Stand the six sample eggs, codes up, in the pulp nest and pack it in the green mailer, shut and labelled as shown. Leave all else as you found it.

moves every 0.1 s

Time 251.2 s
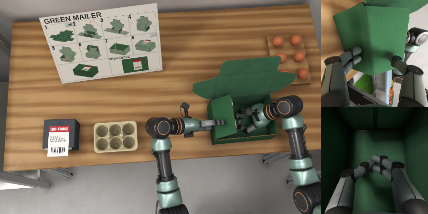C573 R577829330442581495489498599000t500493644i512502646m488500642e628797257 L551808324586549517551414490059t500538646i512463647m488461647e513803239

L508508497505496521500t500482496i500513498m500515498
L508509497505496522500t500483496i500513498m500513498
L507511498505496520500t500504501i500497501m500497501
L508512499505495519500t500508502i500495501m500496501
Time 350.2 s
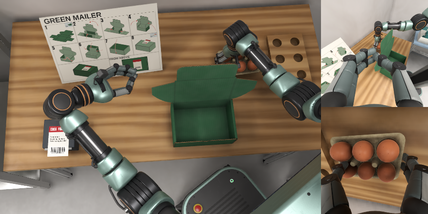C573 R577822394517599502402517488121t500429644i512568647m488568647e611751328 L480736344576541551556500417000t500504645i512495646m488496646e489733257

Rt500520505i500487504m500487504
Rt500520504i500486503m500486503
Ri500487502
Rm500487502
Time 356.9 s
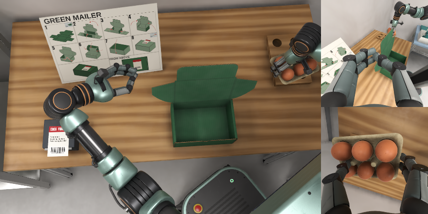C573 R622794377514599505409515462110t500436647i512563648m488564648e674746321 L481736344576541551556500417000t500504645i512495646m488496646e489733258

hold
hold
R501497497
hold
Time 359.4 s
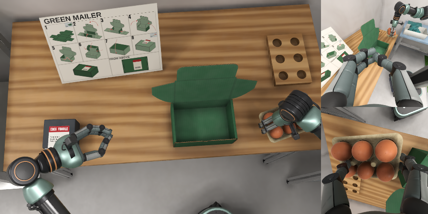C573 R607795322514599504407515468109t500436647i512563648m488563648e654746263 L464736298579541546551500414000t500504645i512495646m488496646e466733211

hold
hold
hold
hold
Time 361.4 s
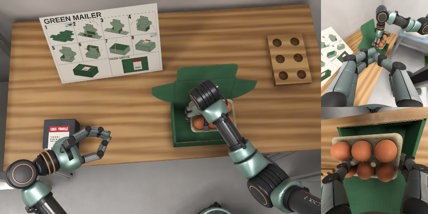C573 R539794330515599502401515495109t500436647i512562648m488563648e578750265 L463736297579541546551500414000t500504645i512495646m488496646e466733210

hold
hold
hold
R502498499
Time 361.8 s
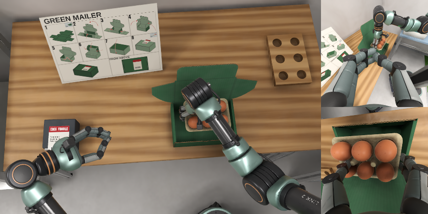C573 R537794330515599501401515494109t500436647i512562648m488563648e576748266 L463736297579541546551500414000t500504645i512495646m488496646e466733210

hold
R500506499
R500521499
R501533499
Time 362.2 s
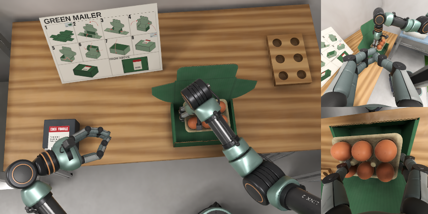C573 R536798330515599501401515494109t500436647i512562648m488563648e576749266 L463736297579541546551500414000t500504645i512495646m488496646e466733210

R502537499
R502536499
R501536498
R500529499
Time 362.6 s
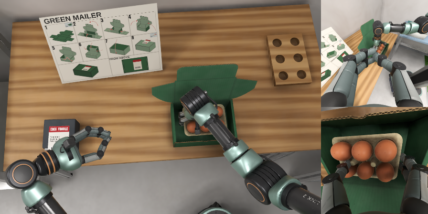C573 R537814330515599501401515494109t500436647i512562648m488563648e577749266 L463736297579541546551500414000t500504645i512495646m488496646e466733210

R500518499
R501510499
R501507499
R501506499t500508501i500494501m500493501
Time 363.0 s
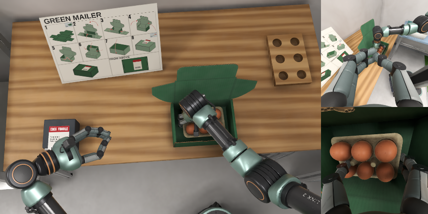C573 R537820330516599501401516494109t500436646i512562648m488563648e577748268 L463736297579541546551500414000t500504645i512495646m488496646e466733210

R501505499t500501500i500500501m500500501
R500503499t500499500i500502500m500502500
R500502499t500499501i500503500m500503500
R500502498t500498501i500503500m500503500
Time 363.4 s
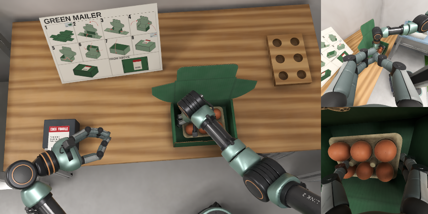C573 R536821330517599502402517494115t500432646i512564648m488565648e576747268 L463736297579541546551500414000t500504645i512495646m488496646e466733210

Rt500495501i500507500m500507500
R501491498t500494500i500506499m500505499 L499511499494499500500t500501500i500499500m500499500
R502472499t500495499m500504499 L496532499484498501500t500511501i500489501m500489501
R501455499t500499499i500493499m500493499 L496536498482498502500t500518501i500481501m500484501
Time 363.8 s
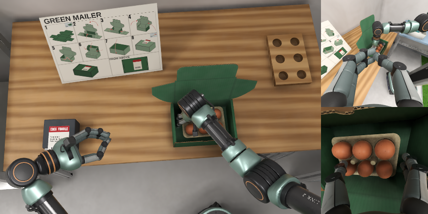C573 R536817330516599501401516494126t500426646i512571647m488571647e576748267 L462742297578545543552492415000t500506645i512493646m488493646e466732211

R501448499t500500499i500490499m500490499 L498520498490499501500t500524500i500478500m500478500
R500450497499505504500i500490499m500490499 Lt500518500i500483500m500482500
R498457496497515511500t500499500i500489499m500489499
R497462496495523516500i500488500m500488500
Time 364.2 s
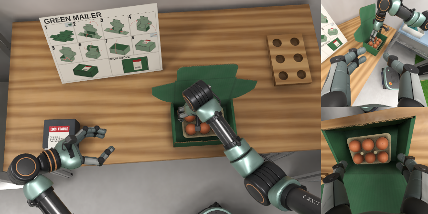C573 R535797329508600499400508503115t500426645i512558646m488559646e578749266 L461748296577549539552484416041t500530646i512472647m488472647e466731213

R497464497494525517500i500488500m500487500
R496464497492525518500i500487500m500487500
R496466496490524517500i500488500m500488500
R496466496489524517500i500488500m500488500
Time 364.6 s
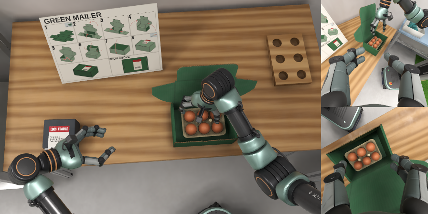C573 R532782328482598491408486538101t500425645i512543646m488543646e585751271 L461748297577550539553484416044t500531646i512470647m488470647e466731213

R495464496487524517500i500488500m500488500
R495465495485523517500t500505501i500498500m500498500
R496465496483522516500t500513502i500495499m500495499
R496466496481520515500t500511500i500495500m500496500
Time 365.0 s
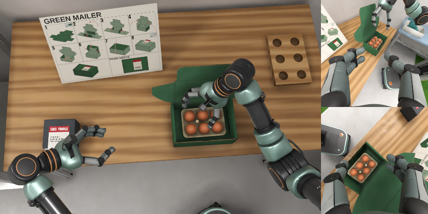C573 R530768326455588483431478569087t500431647i512535646m488535646e596750276 L461748296577550539553485416044t500531646i512470647m488470647e466731213

R495465496479519515500t500515499i500495500
R494466495477517515500t500517499
R494466495475515514500t500518499
R495466496473513512500t500516499m500499500
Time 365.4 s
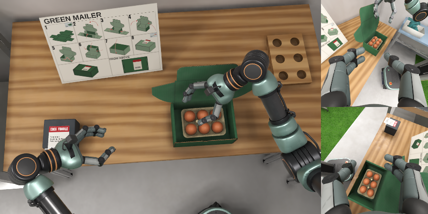C573 R527754325433569471454492588062t500451646i512530646m488531646e605748281 L461748297577550539553484416044t500531646i512470647m488470647e466731213

R495465496471510511500t500512499
R496473496477507508500t500512500
R498486498489503504500t500503500i500497500m500497500
R499495498t500508499i500492499m500492499
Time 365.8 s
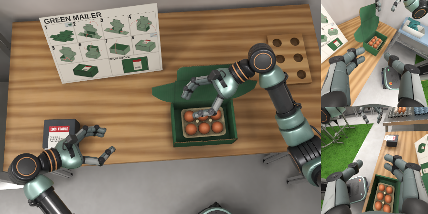C573 R525743324423551461464516592048t500465645i512530646m488530646e608746285 L461748297577550539553484416044t500531646i512470647m488470647e466731213

Rt500502500i500500501m500500501 L501499498
Rt500508499i500497499m500497499
Rt500502501i500504501m500504501 B501500496
Ri500503500m500503500 B506501485
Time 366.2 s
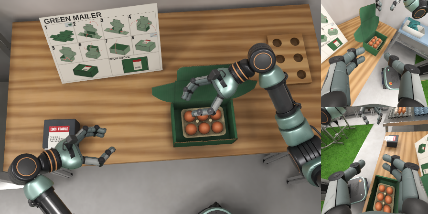C573 R525743324423550461464516592039t500470645i512526646m488526646e608746285 L461748297577550539552485416044t500531646i512470647m488470647e466731213

B513502469
B519502453
B524502440
B527502432
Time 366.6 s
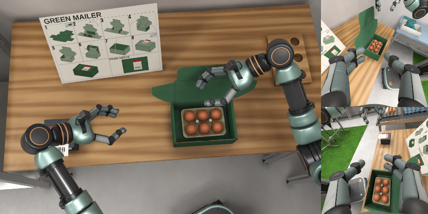C573 R537743334419551471475515596043t500469646i512530646m488530647e615746285 L471748315582550530542485410044t500531646i512470647m488470647e466731231

B529503428
B529502428
B526502434
B522502444
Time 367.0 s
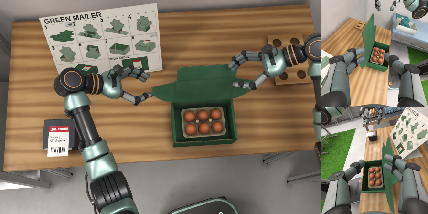C573 R561743348415551488495516599043t500469646i512530646m488530647e628746283 L493748343586550512523484404044t500531646i512470647m488470647e471731261

B516502459
B510501474
hold
hold
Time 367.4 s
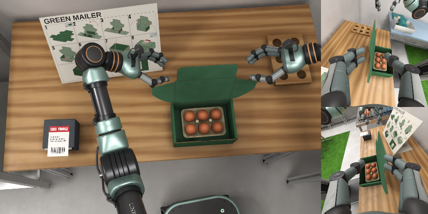C573 R572743352414550495503516599043t500469646i512530646m488530647e633746282 L504748353587550505514484402044t500531646i512470647m488470647e474732273

hold
hold
hold
hold
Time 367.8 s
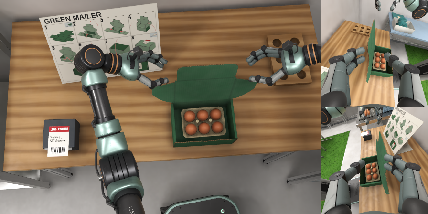C573 R572743351414550495503515599043t500469646i512530646m488530647e633746282 L503748351587550505515485402044t500531646i512470647m488470647e474731273

hold
hold
hold
hold
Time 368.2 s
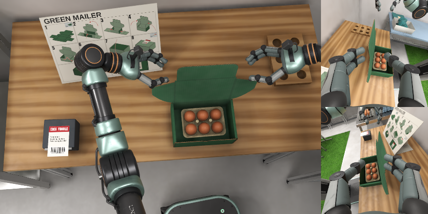C573 R572743351414550495503515599043t500469646i512530646m488530647e633746282 L503748352587550505515485402044t500531646i512470647m488470647e474731273

R499509508500499500500 L511509508501501500500
R498519518501498500500 L521517516503501501500
R498524523 L519514513
R499522521502500501500 L507505505
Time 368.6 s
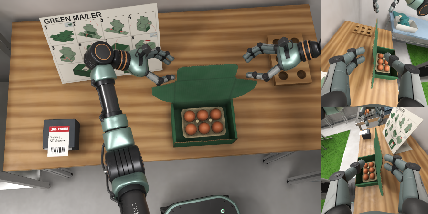C573 R571749357414550493501515599043t500469646i512530646m488530647e629744285 L509753356586550505514487402044t500531646i512470647m488470647e478729276

R499513511502500500500
hold
R499498497
R500499498 L500498497
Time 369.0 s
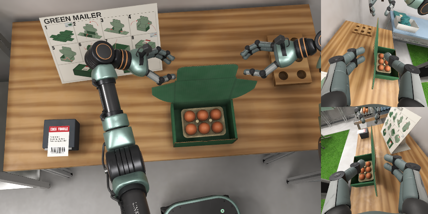C573 R571753360414550494501513599043t500469646i512530646m488530647e628743287 L509753357586550506514487402044t500531646i512470647m488470647e478729276

hold
hold
hold
hold
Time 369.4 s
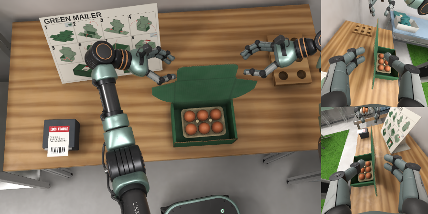C573 R571753361414550494501513599043t500469646i512530646m488530647e628743287 L509753357586550506514487402044t500531646i512470647m488470647e478729276

R500498498
R501498499 L499498497
hold
hold
hold
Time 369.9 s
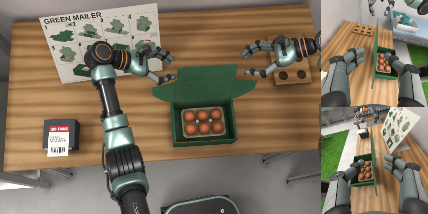C573 R571753361414550494501513599043t500469646i512530646m488530647e628743287 L509753356586550506514487402044t500531646i512470647m488470647e478729276

R488506498499501500500t500509500i500492500m500492500 L512505500498499500500t500491500i500509500m500509500
R476512498497502500500t500502499i500499500m500499500 L523512501496498499500t500498500i500502500m500502500
R472515497497502500500t500507498i500495499m500495499 L528515500t500493498i500506498m500506498
R477512498t500506500i500495500m500495500 L523512500t500495500i500506500m500506500
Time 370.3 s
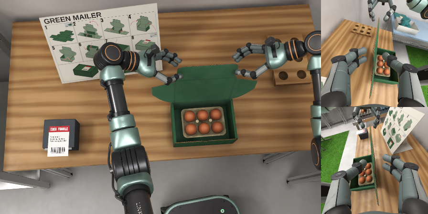C573 R564757361414550494503516599035t500474645i512526646m488526646e622745286 L516757357587550505515483403035t500526645i512475647m488474646e482731276

R487507498t500504500i500496500m500495500 L514506499i500505500m500505500
R495502498t500503501i500496501m500496501 Lt500497501i500504501
Rt500504500i500496500m500495500 Lt500496500i500505500m500505500
Rt500504500i500495500m500495500 Lt500495500i500505500
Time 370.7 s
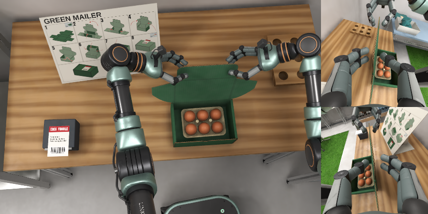C573 R560759360414550494503516599024t500480645i512521647m488521647e620745285 L520759357587550505515483403024t500521646i512480647m488480646e485732276

Rt500505500i500495500m500494500 L500499499t500495500i500506500m500505500
Rt500505500i500495500m500495500 Lt500495500i500505500m500505500
Rt500504500i500495500m500495500 Lt500495500i500505500m500505500
Rt500505500i500495500m500495500 Lt500495500i500506500m500505500
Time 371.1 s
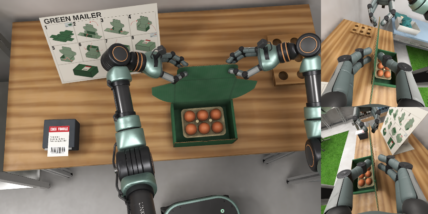C573 R560759360414550494503516599012t500485645i512515647m488514647e620745285 L519759358587550505515483403011t500514645i512487647m488486647e485732276

Rt500505500i500495500m500495500 Lt500495500i500505500m500505500
Rt500505500i500495500m500495500 Lt500495500i500506500m500505500
Rt500505500i500495500m500495500 Lt500495500i500506500m500505500
Rt500499500i500495500m500494500 Lt500495500i500501500m500505500
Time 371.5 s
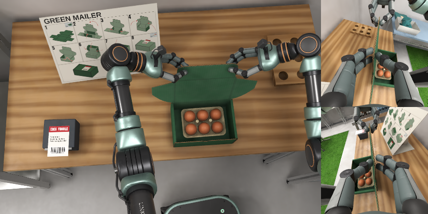C573 R560759360414550494503516599002t500490646i512510647m488509647e620745285 L519759357587550505516484403001t500509646i512491648m488491647e485732276

Rt500499500i500495500 Lt500497499i500504498m500502499
Rt500505498i500497499m500497499 Lt500492496i500508496m500506497
Rt500513495i500494497m500494496 Lt500486492i500513494m500510494
Rt500518491i500491494m500490494 Lt500484491i500514493m500512494
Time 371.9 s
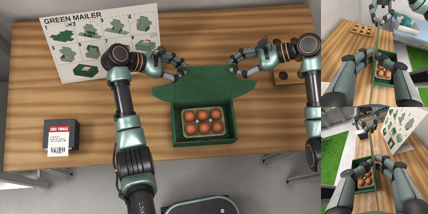C573 R560759360414550494503516599000t500492645i512507646m488507646e620745286 L520759357587550505515483403000t500507645i512492647m488492646e485732276

Ri500490495m500489494 Li500514494
R500498497502499500500t500516492i500489495m500488494 L500498496502501501500m500512495
R502497486513493501500 L501497485513507501500
R502497475524486502500 L501497474524514502500
R503498472529483502500 L502499471529517502500
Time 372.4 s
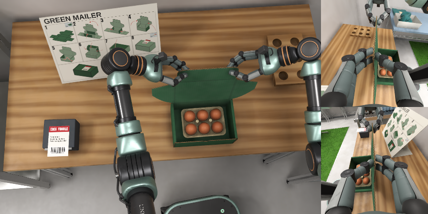C573 R560758356414550495493499600000t500492645i512507646m488506646e621749281 L520758353586550506506501400000t500507645i512492647m488493646e485737271

R502502477528484502500 L501502476527516502500
R502506484527484501500m500490495 L501506483526516501500
R502510488526484501500 L501510487527516502500i500516493m500509496
R501514490528483501500i500486494m500491497 L501514489529517502500
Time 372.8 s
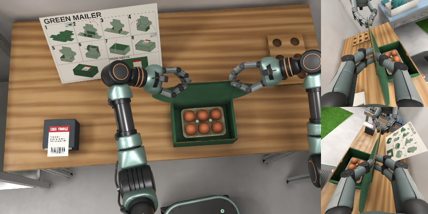C573 R561759348413550495473462588000t500492645i512508646m488505645e623752275 L520759345587550506485538409000t500508645i512491647m488494646e485744265

R501517491530482502500 L501517490530518503500
R501517493531482502500 L500517492531519503500
R501518494532481502500 L500518493532520503500
R501520495534480501500 L500519494534520503500
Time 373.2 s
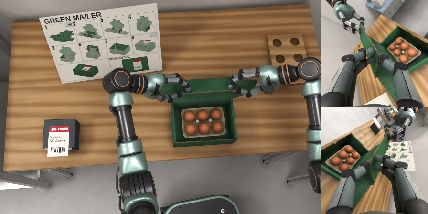C573 R561765345413549495458432560000t500491646i512507646m488506646e624755271 L520765342586550506465568436000t500509646i512492647m488494645e486747261

R501522496537478502500 L500522494537522503500m500508497
R501523497539477502500 L500523496538524503500
R500523498540476501500 L500522498539525503500
R500522500539476501500 L500521500539524504500
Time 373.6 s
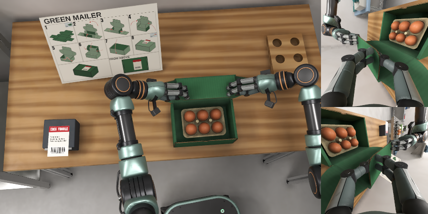C573 R561774344413549496452413495001t500490646i512508647m488508647e624757268 L520774341587549506451587499001t500510646i512491647m488492645e486748259

R499517502532480500500 L500516502533519504500
R499502501504496498500 L501501501504503502500
R499486499475514496500t500515493i500489495m500490496 L501485499474486500500t500485493i500513494m500508498
R499477498458523496500t500507497i500496498m500495498 L501475498458477498500t500493497i500505498m500503499
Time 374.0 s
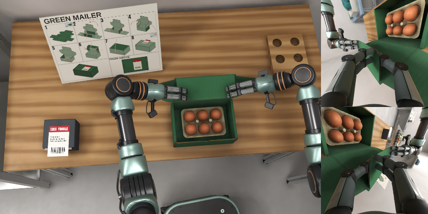C573 R562776344413549495452414483001t500490646i512508646m488508647e623756269 L520776341587549506450586510001t500510646i512492647m488492646e486748260

R499474499454526496500t500499500i500501500m500500499 L501473499455474498500t500501500i500499500m500500499
R499475502456525496500t500498500i500502501m500501500 L500475502456475498500t500501500i500497501m500498500
R500477505459524496500t500497500i500504501m500502500 L499477504459477498500t500502500i500496501m500497500
R517481505473515497500t500497500i500505501m500504500 L483482503473485499500t500503499i500495500m500496500
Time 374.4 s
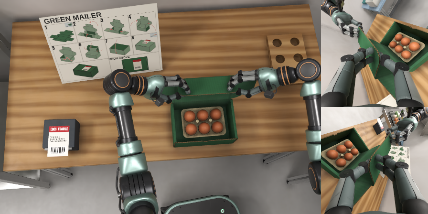C573 R561767345413550495455427552005t500487646i512510647m488510647e624755271 L520766342587549505462573443005t500512646i512490647m488490646e485747261

R537485503488507499500t500491500i500510500m500510500 L463486499488493500500t500510499i500489499m500489500
R541495504489509496500t500484500i500517500m500517500 L459495499489491503500t500517499i500483499m500482500
R531507506482515492500t500486499m500515500 L469506502481484506500t500514500m500486501
R524513508476520489500 L475513505475479507500i500491500m500491501
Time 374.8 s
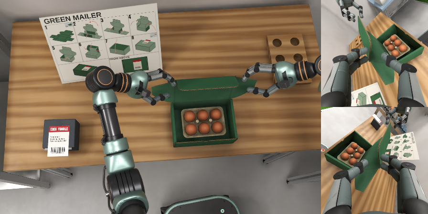C573 R575765348416554497461444573033t500474646i512524647m488524647e635752273 L506765343584554508471556422034t500526645i512475647m488476646e477744262

R523515510474523489500t500497499 L475515506474477507500
R523515510475525489500 L475515507474476507500
R523515509476525490500 L476515506475476507500
R523515509477526490500 L476515506476474507500
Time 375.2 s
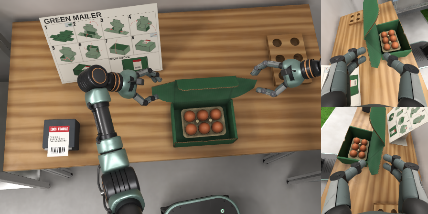C573 R585772353425566502485480597040t500471645i512528647m488528647e638750274 L496771347574566512497521402040t500529646i512472647m488473647e474742263

R522514509479526491500 L477514505477474507500
R516510506485519493500 L484509504484482505500
L493503501
L499500499499498501500
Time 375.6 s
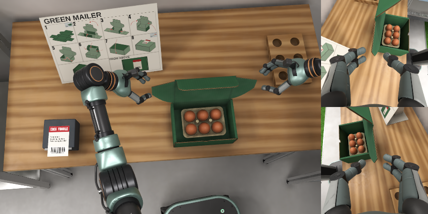C573 R592776356433574506510501600040t500471645i512528647m488528647e639749274 L489776349566573514521499402040t500529646i512472647m488473647e473740264

hold
hold
hold
hold
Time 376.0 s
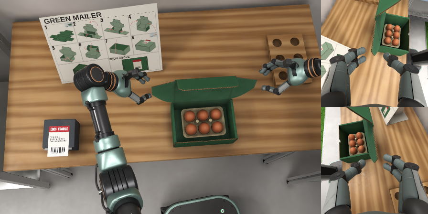C573 R592776355433574506509501600040t500471645i512528647m488528647e639749274 L489776348566574514522499402040t500529646i512472647m488473647e473740264

hold
L501499500
R500499499
hold
hold
